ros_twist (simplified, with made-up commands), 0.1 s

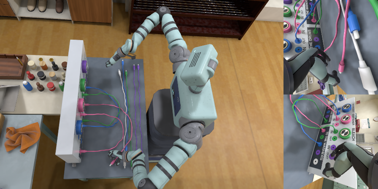R 453 -318 221, 45 -35 -82, 62 78 0, 14, tips 14 21 91, 14 59 91, 5 36 62. L 424 276 33, 48 45 -75, -68 73 0, 22, tips 13 -14 91, 14 -62 91, 5 -37 63. Base. Camera 414 456 1382, -13 -42 -90, -99 4 12

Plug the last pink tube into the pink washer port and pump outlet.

right_twist: {linear: {x: 0.000, y: 0.000, z: 0.000}, angular: {x: 0.00, y: 0.00, z: 0.00}}
right_gripper: {position: 0.014}
right_thumb: {thumb_x: 0.000, thumb_y: 0.000, thumb_z: 0.000}
right_index: {index_x: 0.000, index_y: 0.000, index_z: 0.000}
right_middle: {middle_x: 0.000, middle_y: 0.000, middle_z: 0.000}
left_twist: {linear: {x: -0.017, y: 0.017, z: -0.014}, angular: {x: 0.00, y: 0.00, z: 0.00}}
left_gripper: {position: 0.018}
left_thumb: {thumb_x: -0.002, thumb_y: 0.016, thumb_z: 0.002}
left_index: {index_x: 0.007, index_y: 0.026, index_z: 0.001}
left_middle: {middle_x: 0.000, middle_y: 0.000, middle_z: 0.000}
cmd_vel: {linear: {x: 0.000, y: 0.000}, angular: {z: 0.00}}
